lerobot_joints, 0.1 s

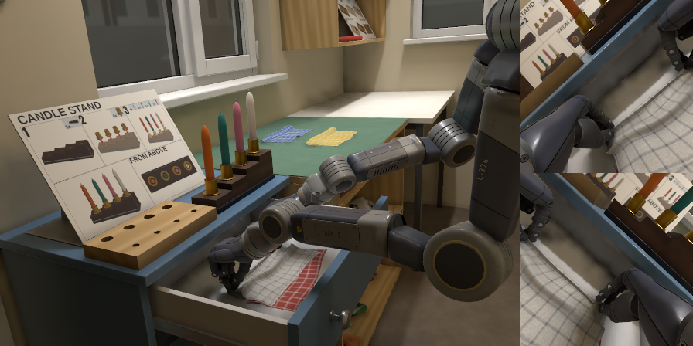R joints 26 29 -71 69 -10 -42 52, 582 -67 647, 22 2 -98, 97 9 22, 0, tips 14 39 125, 28 50 125, 7 51 127, -10 43 56, -22 42 51. L joints 26 20 -44 69 11 -34 3, 593 135 647, 21 -5 -98, -95 21 -22, 0, tips 15 -41 125, 22 -53 126, 6 -51 126, -10 -43 56, -22 -42 51. Torso joints 505. Base. Camera 165 812 1121, 43 -85 -29, -90 -43 -8
{"right_j1.pos": 26.2, "right_j2.pos": 28.6, "right_j3.pos": -71.3, "right_j4.pos": 69.1, "right_j5.pos": -10.3, "right_j6.pos": -41.7, "right_j7.pos": 52.2, "right_grip.pos": 0, "right_thumb_x.pos": 14.3, "right_thumb_y.pos": 39.2, "right_thumb_z.pos": 125.2, "right_index_x.pos": 27.7, "right_index_y.pos": 49.7, "right_index_z.pos": 125.4, "right_middle_x.pos": 6.8, "right_middle_y.pos": 51.0, "right_middle_z.pos": 127.2, "right_ring_x.pos": -10.0, "right_ring_y.pos": 43.1, "right_ring_z.pos": 55.7, "right_little_x.pos": -21.8, "right_little_y.pos": 41.9, "right_little_z.pos": 50.9, "left_j1.pos": 26.5, "left_j2.pos": 19.7, "left_j3.pos": -43.9, "left_j4.pos": 69.2, "left_j5.pos": 11.1, "left_j6.pos": -34.2, "left_j7.pos": 3.1, "left_grip.pos": 0, "left_thumb_x.pos": 15.2, "left_thumb_y.pos": -41.3, "left_thumb_z.pos": 124.8, "left_index_x.pos": 21.8, "left_index_y.pos": -52.6, "left_index_z.pos": 126.3, "left_middle_x.pos": 6.4, "left_middle_y.pos": -51.2, "left_middle_z.pos": 125.8, "left_ring_x.pos": -9.8, "left_ring_y.pos": -42.9, "left_ring_z.pos": 55.5, "left_little_x.pos": -21.9, "left_little_y.pos": -41.8, "left_little_z.pos": 50.6, "t1.pos": 505.3, "forward.pos": 0.0, "left.pos": 0.0, "turn_left.pos": 0.0}

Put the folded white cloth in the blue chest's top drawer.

{"right_j1.pos": 26.2, "right_j2.pos": 28.5, "right_j3.pos": -71.2, "right_j4.pos": 68.6, "right_j5.pos": -10.9, "right_j6.pos": -41.0, "right_j7.pos": 52.5, "right_grip.pos": 0, "right_thumb_x.pos": 18.5, "right_thumb_y.pos": 74.0, "right_thumb_z.pos": 108.3, "right_index_x.pos": 19.0, "right_index_y.pos": 35.6, "right_index_z.pos": 119.0, "right_middle_x.pos": 4.0, "right_middle_y.pos": 32.2, "right_middle_z.pos": 116.4, "right_ring_x.pos": -10.4, "right_ring_y.pos": 42.7, "right_ring_z.pos": 55.7, "right_little_x.pos": -21.5, "right_little_y.pos": 41.9, "right_little_z.pos": 50.9, "left_j1.pos": 26.5, "left_j2.pos": 19.9, "left_j3.pos": -43.9, "left_j4.pos": 68.8, "left_j5.pos": 11.6, "left_j6.pos": -33.6, "left_j7.pos": 2.9, "left_grip.pos": 0, "left_thumb_x.pos": 19.4, "left_thumb_y.pos": -74.0, "left_thumb_z.pos": 107.7, "left_index_x.pos": 19.3, "left_index_y.pos": -33.9, "left_index_z.pos": 118.3, "left_middle_x.pos": 4.0, "left_middle_y.pos": -35.0, "left_middle_z.pos": 115.9, "left_ring_x.pos": -10.2, "left_ring_y.pos": -42.6, "left_ring_z.pos": 55.8, "left_little_x.pos": -21.4, "left_little_y.pos": -41.6, "left_little_z.pos": 50.9, "t1.pos": 505.3, "forward.pos": 0.0, "left.pos": 0.1, "turn_left.pos": 0.0}
